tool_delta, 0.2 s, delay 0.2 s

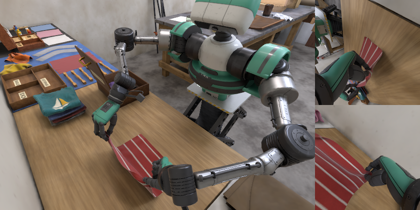R -190 519 450, -8 98 -17, -63 -18 -76, 0, tips 14 46 122, 21 56 125, 3 48 121, -10 43 56, -22 42 51. L -29 526 275, -75 64 20, -57 -46 -68, 0, tips 7 -45 122, 17 -48 124, 6 -45 63, -10 -43 56, -22 -42 51. Base. Camera 641, 0 63 78, 100 0 0

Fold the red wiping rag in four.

R501489508483496499500t505525486i499483492m503492495r500500500l500500500 L503488501501501500500t509492498i501507497m500501501r500500500l501501501 B500500500
